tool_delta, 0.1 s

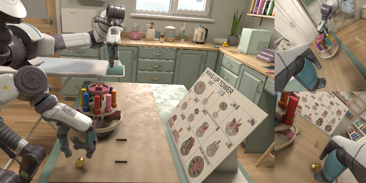R -151 440 529, 4 100 -7, 100 -4 -5, 25, tips 21 26 154, 22 90 155, 8 54 93. L -107 283 1018, 0 100 1, -17 -1 99, 19, tips 21 -30 153, 22 -85 155, 9 -55 93. Camera 1343, 3 39 92, 100 -7 0

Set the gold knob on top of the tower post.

R495500500502527501499t500500500i500500500m500500500 L500500500500500500501t500500500i500500500m500500500
